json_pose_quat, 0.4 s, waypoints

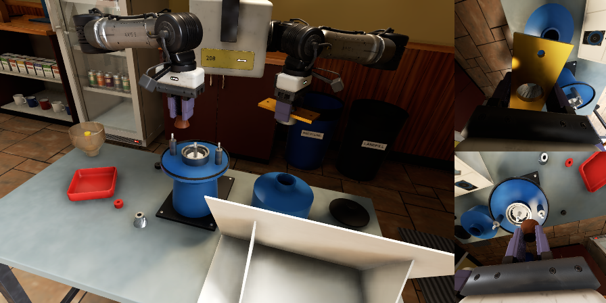R 586 -89 288, 1 0 -100, -28 -96 0, 21. L 510 179 275, 0 0 -100, 82 -58 0, 58. Camera 1156 25 552, -84 0 -54, -4 100 6
{"right": {"position": [0.586, -0.089, 0.288], "rotation": [0.001, -0.990, 0.144, -0.003], "gripper": 0.021}, "left": {"position": [0.510, 0.179, 0.275], "rotation": [0.000, -0.888, -0.460, -0.001], "gripper": 0.058}}

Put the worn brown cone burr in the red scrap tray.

{"right": {"position": [0.562, -0.236, 0.233], "rotation": [0.000, -0.990, 0.143, -0.001], "gripper": 0.013}, "left": {"position": [0.511, 0.179, 0.277], "gripper": 0.047}}
